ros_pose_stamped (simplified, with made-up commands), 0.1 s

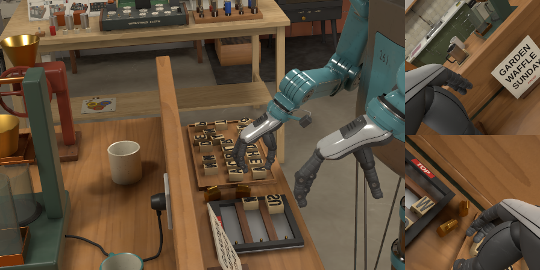R 356 -206 65, 0 0 -100, 98 -19 0, 40, tips 15 19 125, 22 75 126, 4 74 125. L 416 341 312, 0 0 -100, -97 26 0, 96, tips 15 12 123, 21 -106 124, 4 -106 125. Base. Camera 834 1122 853, -23 -87 -44, -96 28 -5
right_pose: {position: {x: 0.3557, y: -0.2059, z: 0.0650}, orientation: {x: 0.771, y: 0.636, z: 0.000, w: 0.001}}
right_gripper: {position: 0.0402}
right_thumb: {thumb_x: 0.0151, thumb_y: 0.0192, thumb_z: 0.1245}
right_index: {index_x: 0.0215, index_y: 0.0747, index_z: 0.1260}
right_middle: {middle_x: 0.0038, middle_y: 0.0741, middle_z: 0.1251}
left_pose: {position: {x: 0.4157, y: 0.3406, z: 0.3115}, orientation: {x: -0.609, y: 0.793, z: -0.001, w: 0.001}}
left_gripper: {position: 0.0960}
left_thumb: {thumb_x: 0.0152, thumb_y: 0.0120, thumb_z: 0.1231}
left_index: {index_x: 0.0212, index_y: -0.1057, index_z: 0.1242}
left_middle: {middle_x: 0.0041, middle_y: -0.1062, middle_z: 0.1253}
base: {forward: 0.0000, left: 0.0000, turn_left: 0.000}

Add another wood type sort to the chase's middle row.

right_pose: {position: {x: 0.3392, y: -0.2369, z: 0.0580}, orientation: {x: 0.769, y: 0.640, z: -0.004, w: 0.000}}
right_thumb: {thumb_x: 0.0150, thumb_y: 0.0188, thumb_z: 0.1246}
right_index: {index_x: 0.0215, index_y: 0.0748, index_z: 0.1259}
right_middle: {middle_x: 0.0038, middle_y: 0.0736, middle_z: 0.1250}
left_pose: {position: {x: 0.4156, y: 0.3407, z: 0.3119}, orientation: {x: -0.609, y: 0.793, z: -0.001, w: 0.001}}
base: {forward: -0.0001, left: -0.0001, turn_left: 0.000}
